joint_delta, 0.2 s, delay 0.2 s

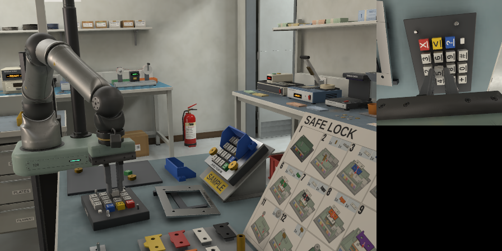R joints -8 51 21 68 -18 64 22, 655 208 61, 0 0 -100, 12 -99 0, 17. Torso joints 500. Base. Camera 1634 119 428, -94 28 -21, 29 96 -3

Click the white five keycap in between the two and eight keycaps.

R500503499502500496501491 B500500500
